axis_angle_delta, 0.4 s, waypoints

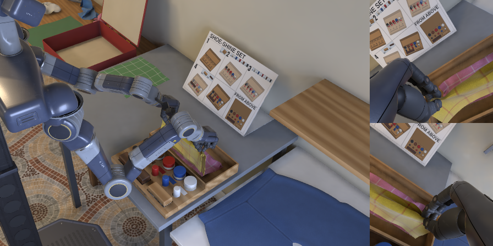R 528 -317 154, 1 6 -100, 100 9 2, 0, tips 16 40 123, 24 50 125, 7 51 125, -10 43 56, -22 42 51. L 521 -127 149, 2 -5 -100, -100 -10 -2, 0, tips 16 -31 124, 23 -45 124, 6 -43 123, -10 -43 56, -22 -42 51. Base. Camera -196 -1164 1290, 45 59 -67, 82 -58 4

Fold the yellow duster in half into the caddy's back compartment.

right position: -0.4 0.0 -0.6; thumb: 0.2 1.5 -0.5; index: -0.3 -0.8 -0.3; middle: -0.1 -0.7 -0.4; ring: 0.0 0.0 0.0; little: 0.1 -0.1 0.1
left position: -0.4 -0.1 -0.6; thumb: 0.1 -2.1 -0.7; index: -0.3 0.8 -0.4; middle: -0.1 0.7 -0.3; ring: -0.1 0.0 0.0; little: 0.0 0.0 0.0
